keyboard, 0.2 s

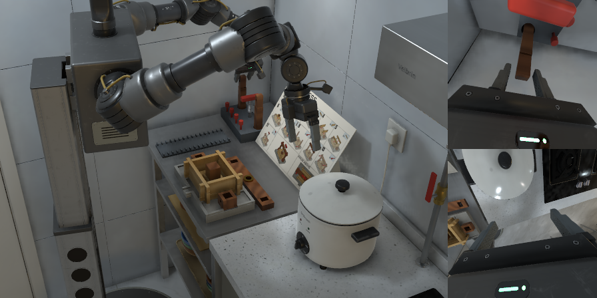R 222 906 1360, 17 94 -28, 43 -33 -84, 110. L 79 1135 2176, -18 87 46, -93 0 -36, 46. Base. Camera 1316, 0 56 83, 100 0 0

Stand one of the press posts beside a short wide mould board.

L> f11
